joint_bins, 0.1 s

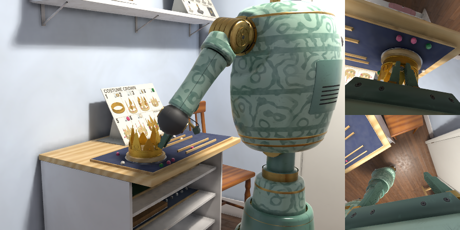R joints 49 86 -24 115 149 -140 82, 350 -448 370, 0 0 -100, 0 -100 0, 110. L joints 13 39 -46 125 36 -107 106, 387 224 81, 51 15 -85, -29 96 0, 14. Torso joints 371. Base. Camera -686 1143 438, 73 -66 -17, -67 -74 0

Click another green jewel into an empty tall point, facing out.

127 129 128 128 128 129 127 255 126 127 128 130 127 126 129 0 128 128 128 128
